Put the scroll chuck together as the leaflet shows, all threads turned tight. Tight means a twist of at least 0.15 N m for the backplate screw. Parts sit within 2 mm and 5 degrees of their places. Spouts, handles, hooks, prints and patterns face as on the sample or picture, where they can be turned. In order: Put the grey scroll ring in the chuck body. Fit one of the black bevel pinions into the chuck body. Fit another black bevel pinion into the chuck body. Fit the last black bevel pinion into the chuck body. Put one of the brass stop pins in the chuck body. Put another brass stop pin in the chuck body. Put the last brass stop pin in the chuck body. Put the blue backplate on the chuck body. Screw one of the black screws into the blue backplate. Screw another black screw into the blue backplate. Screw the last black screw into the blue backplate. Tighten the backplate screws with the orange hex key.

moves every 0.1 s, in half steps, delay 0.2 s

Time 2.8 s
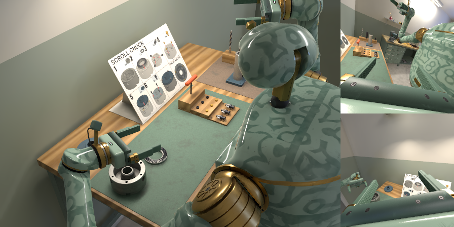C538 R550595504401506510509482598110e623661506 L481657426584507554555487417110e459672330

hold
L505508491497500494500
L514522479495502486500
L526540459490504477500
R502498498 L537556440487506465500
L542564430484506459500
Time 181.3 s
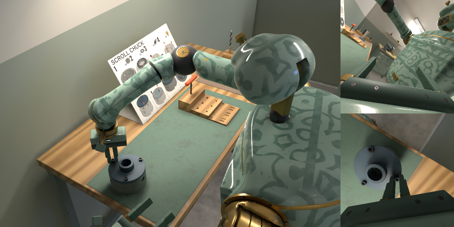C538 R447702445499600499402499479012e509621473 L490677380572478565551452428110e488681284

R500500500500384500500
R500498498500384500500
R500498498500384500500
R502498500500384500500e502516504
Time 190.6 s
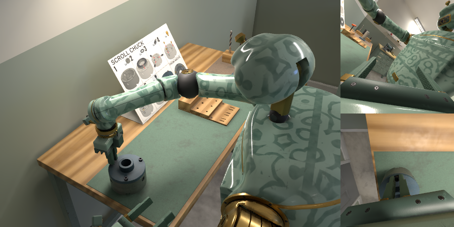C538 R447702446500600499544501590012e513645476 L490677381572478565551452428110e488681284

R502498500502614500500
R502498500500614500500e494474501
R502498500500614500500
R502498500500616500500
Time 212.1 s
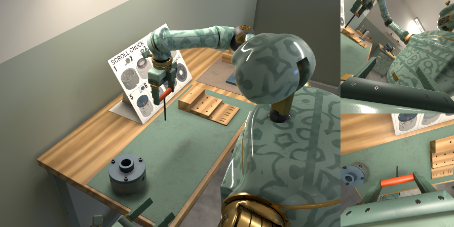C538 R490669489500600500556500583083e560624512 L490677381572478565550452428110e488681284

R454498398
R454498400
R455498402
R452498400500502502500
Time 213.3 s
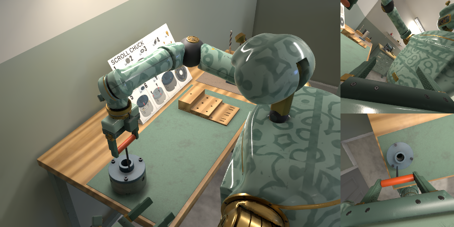C538 R462670429501600501557499582083e514618480 L490677380572478565550452428110e488681284

hold
hold
hold
hold
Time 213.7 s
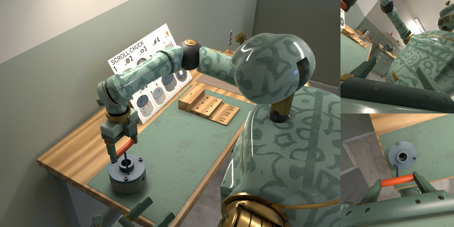C538 R462673428500600500557500582083e513620479 L490677381572478565551452428110e488681284

hold
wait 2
R498498496
R493500495498502500500
R491502493
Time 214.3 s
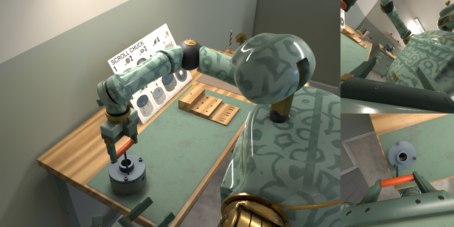C538 R462673428500600500557500582083e513620479 L490677381572478565551452428110e488681284

R491502495
R496502496
R500504498
R502504498
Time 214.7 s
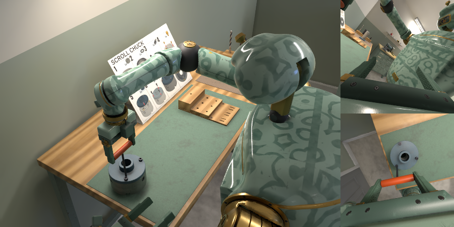C538 R460673427500600499557500582083e512621477 L490677381572478565551452428110e488681284

R502504500
R500506500
R500508500500502500500
R502506500500512500500
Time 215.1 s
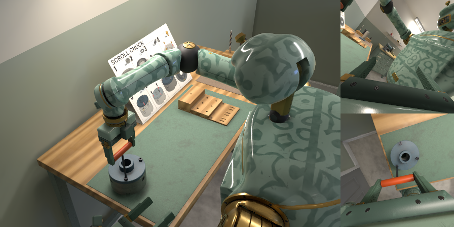C538 R460674427500600499557500582083e512622477 L490677381572478565551452428110e488681284

R502502500500522500500
R502500500500528500500
R502498500500530500500
R500498500500532498500
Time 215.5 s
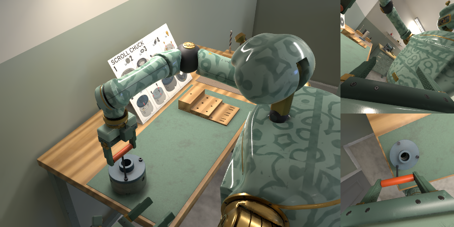C538 R460676426500600499566501575083e512622477 L490677381572478565551452428110e488681284

R500498502500534498500
R502498500500532500500
R502498500502528500500
hold
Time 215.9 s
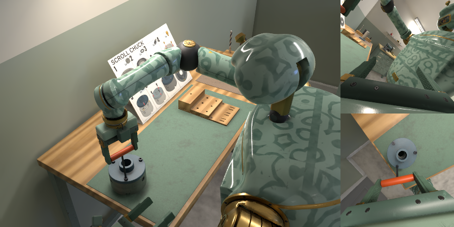C538 R460676426501600499580500559083e512620477 L490677380572478565551452428110e488681284

R502498502500508500500
R502498502
hold
hold
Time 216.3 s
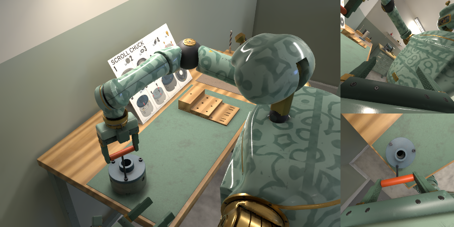C538 R460676426500600499585501552083e512619477 L490677380572478565551452428110e488681284

hold
R502498500502494500500
R502496500502486500500
R502488500500488500500
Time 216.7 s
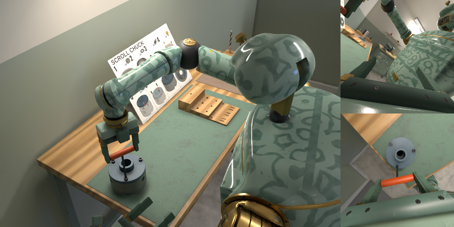C538 R460676426500600499585501553083e512619477 L490677380572478565551452428110e488681284

R502478504
R507468513500502500500
R515464529502508500500
R529474554502516498500
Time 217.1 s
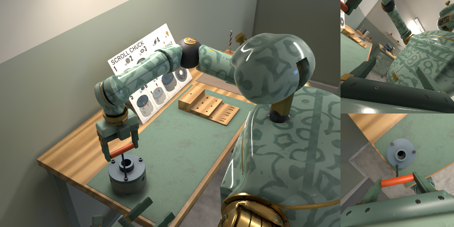C538 R460673427500600499582501558083e512618477 L490677381572478565551452428110e488681284

R541492573500522498500
R539508573500522500500
R531516557500516500500
R517518531502510498500
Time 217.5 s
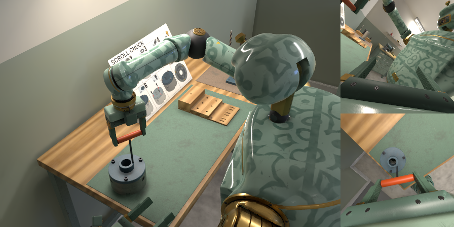C538 R466669439500600499588500547083e519614485 L490677381572478565551452428110e488681284

R505516510
hold
hold
R502498500
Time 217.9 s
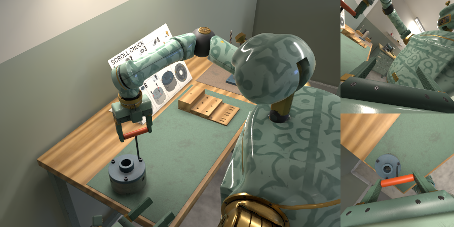C538 R469672445501600500591499542083e524616491 L490677380572478565551452428110e488681284

hold
hold
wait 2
R504500504498496502500
R507502509498494502500
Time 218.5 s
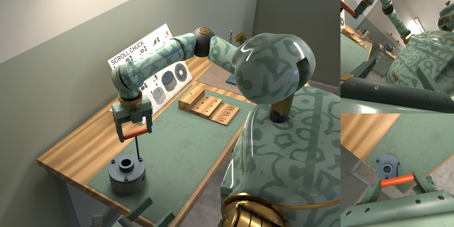C538 R469672445501600500591499542083e524616491 L490677381572478565551452428110e488681284

R507504513498492502500
R505504512
R505504508500496500500
R502504502
